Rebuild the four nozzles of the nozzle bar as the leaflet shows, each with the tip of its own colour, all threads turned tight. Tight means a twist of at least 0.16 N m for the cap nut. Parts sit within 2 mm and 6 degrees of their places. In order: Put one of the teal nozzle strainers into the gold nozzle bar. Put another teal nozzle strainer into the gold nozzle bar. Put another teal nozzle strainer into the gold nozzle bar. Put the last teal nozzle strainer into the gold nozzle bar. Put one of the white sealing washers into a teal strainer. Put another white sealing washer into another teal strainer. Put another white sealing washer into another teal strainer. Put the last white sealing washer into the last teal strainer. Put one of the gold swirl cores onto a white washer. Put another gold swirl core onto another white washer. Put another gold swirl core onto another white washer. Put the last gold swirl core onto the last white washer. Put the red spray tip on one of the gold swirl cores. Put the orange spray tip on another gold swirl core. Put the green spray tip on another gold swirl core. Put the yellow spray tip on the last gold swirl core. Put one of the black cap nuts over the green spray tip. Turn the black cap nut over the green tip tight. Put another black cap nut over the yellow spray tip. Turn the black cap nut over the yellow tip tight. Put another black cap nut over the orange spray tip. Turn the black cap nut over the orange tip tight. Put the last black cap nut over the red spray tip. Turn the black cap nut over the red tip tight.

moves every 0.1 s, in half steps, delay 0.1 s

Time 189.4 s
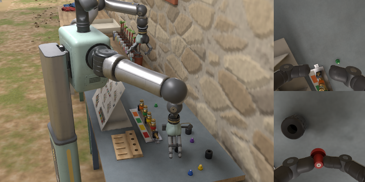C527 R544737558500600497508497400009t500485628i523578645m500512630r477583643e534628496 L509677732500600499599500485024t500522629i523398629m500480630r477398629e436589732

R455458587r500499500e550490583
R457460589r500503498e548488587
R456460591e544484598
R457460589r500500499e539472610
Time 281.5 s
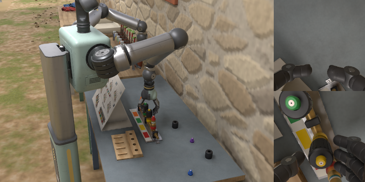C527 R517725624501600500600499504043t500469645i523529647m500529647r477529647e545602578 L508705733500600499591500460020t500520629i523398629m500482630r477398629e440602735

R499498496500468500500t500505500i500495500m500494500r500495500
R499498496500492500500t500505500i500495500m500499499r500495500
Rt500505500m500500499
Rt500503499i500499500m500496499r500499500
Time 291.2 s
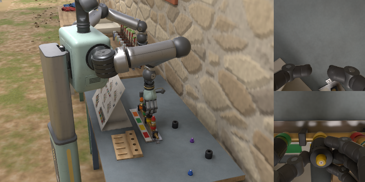C527 R517725624501600500523500403031t500478645i523516645m500526647r477517646e548611573 L508705733500600499591500460020t500520629i523398629m500482630r477398629e440602735

R502500496502606500500t500506498m500492498e506518487
R502498496502606498500t500505499i500502501
R500498496500606498500t500504499r500502500
R500498496500606498500
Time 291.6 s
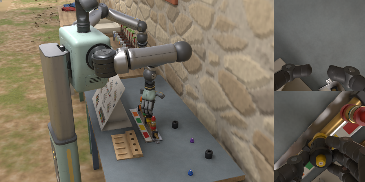C527 R518725624501600500446500416031t500477645i523518646m500526647r477518646e550615570 L508705733500600499591500460020t500520629i523398629m500482630r477398629e440602735

R499498496502606498500i500501500
R498498498502608498500m500491498
R498498498502608500500t500503499i500502500m500492498e503516490
R499498496502606500500t500504499i500501500
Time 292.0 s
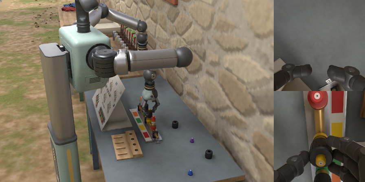C527 R518725624501600500402501481031t500477645i523519646m500526647r477519646e550621568 L508705733500600499591500460020t500520629i523398629m500482630r477398629e440602735

R499498496502608498500e500514496
R499498496500608498500t500505498i500499500m500491498e500496504
R498498498500608500500t500507498r500499500e500496504
R498500498502606500500i500498500
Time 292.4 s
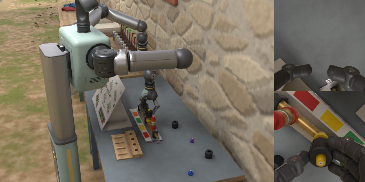C527 R518725623501600500419501558031t500477645i523520646m500526647r477519646e550622567 L508705733500600499591500460020t500520629i523398629m500482630r477398629e440602735

R499498496502608498500t500505499i500501500m500492498e502496500
R499498496502608498500t500506498i500501500e499488506
R496498498500606498500i500501500
R496498498502608500500i500499500m500491498e500504502
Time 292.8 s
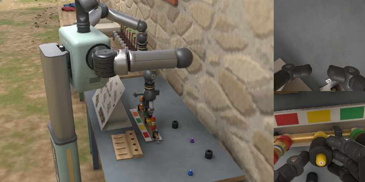C527 R518725623501600500486500599031t500477645i523520646m500525647r477519645e550622567 L508705733500600499591500460020t500520629i523398629m500482630r477398629e440602735

R498498498502604500500t500505499i500499500m500493498e500494504
R498498498502588500500t500502500m500498500
R498498500500568500500t500499500i500501500m500501500
R498498498500538500500i500502500r500501500e500502502
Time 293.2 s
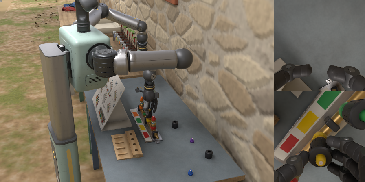C527 R517725623500600500554500584032t500476645i523519646m500525647r477519645e551622566 L508705733500600499591500460020t500520629i523398629m500482630r477398629e440602735

Rt500499500m500501500r500502500
Ri500503500m500502500
Rt500497500i500504500m500503500r500504500
Rt500492499i500508500m500506499r500508500
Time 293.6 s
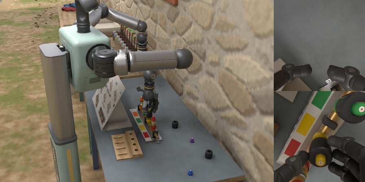C527 R517725623500600500563500578035t500475645i523521646m500527647r477520646e551622567 L508705733500600499591500460020t500520629i523398629m500482630r477398629e440602735

Rm500504499r500508500
Rt500495500m500501500r500507501
Ri500503501m500499500
R498500498500492500500
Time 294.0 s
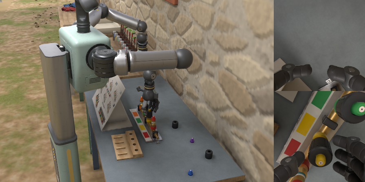C527 R517725623500600500563500578045t500468645i523528646m500531647r477528646e550622567 L508705733500600499591500460020t500520629i523398629m500482630r477398629e440602735

R498500498500470500500t500501500
R500498496500442500500t500501500
R500498496500416500500
R500498498500400500500e499478506
